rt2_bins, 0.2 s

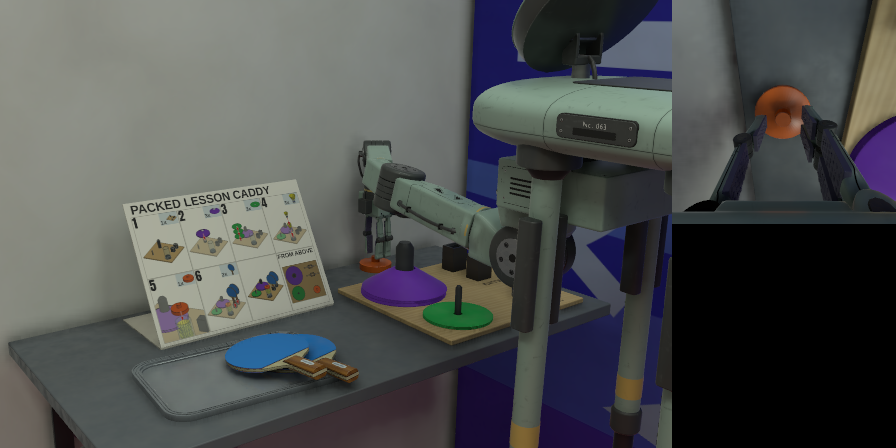R 889 -203 54, -1 0 -100, -100 1 1, 44. Base. Camera -621 1055 643, 77 -58 -26, -60 -80 0

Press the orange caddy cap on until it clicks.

0 129 127 118 128 128 128 162 128 128 128
